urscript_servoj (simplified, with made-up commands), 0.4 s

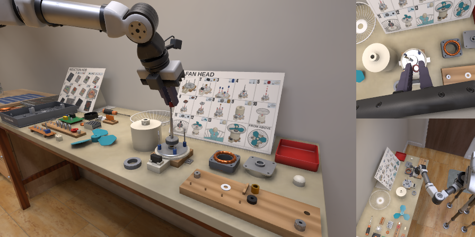R joints -60 109 90 120 103 69 -72, 766 -3 1011, 50 4 -86, 8 -100 0, 15. Torso joints 655. Base. Camera 314 -320 1140, 79 52 -32, 54 -84 -3
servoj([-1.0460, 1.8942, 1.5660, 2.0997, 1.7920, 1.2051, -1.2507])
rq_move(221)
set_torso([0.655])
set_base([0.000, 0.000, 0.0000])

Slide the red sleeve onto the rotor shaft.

servoj([-1.1082, 1.8757, 1.5546, 2.0664, 1.7605, 1.1582, -1.0751])
rq_move(254)
